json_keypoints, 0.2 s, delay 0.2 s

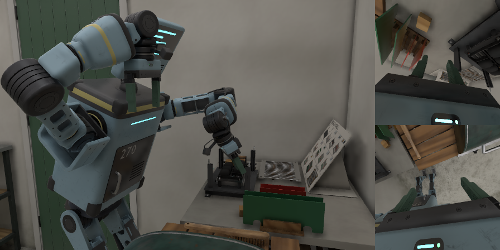R 325 -266 441, 0 0 -100, 0 -100 0, 110. L 492 126 160, 40 25 -88, -53 84 -1, 47. Base. Camera 772 -968 532, -41 90 -18, 91 41 -2
{"right": {"points": [325.0, -266.4, 561.4, 325.3, -201.4, 441.5, 325.3, -331.4, 441.4]}, "left": {"points": [443.8, 96.5, 265.4, 474.3, 154.9, 159.6, 510.3, 98.0, 160.0]}, "base": [0.0, 0.0, 0.000]}

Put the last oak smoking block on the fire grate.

{"right": {"points": [324.8, -266.5, 561.6, 325.2, -201.4, 441.7, 325.2, -331.4, 441.6]}, "left": {"points": [451.8, 56.0, 227.6, 504.4, 109.8, 128.2, 526.9, 46.3, 128.6]}}
